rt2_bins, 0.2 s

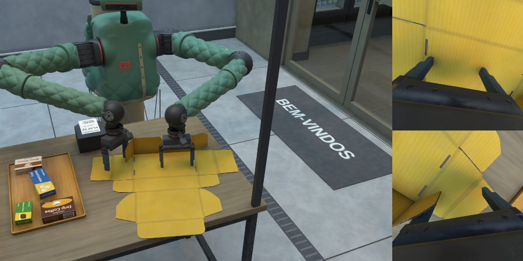R 791 -292 35, 15 -6 -99, 60 -79 14, 110. L 879 -70 16, 14 -5 -99, -33 -94 0, 109. Base. Camera 2113 -613 1036, -75 38 -54, 44 90 2

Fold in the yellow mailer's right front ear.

0 130 136 124 138 143 79 0 128 128 128 128 128 128 0 128 128 128
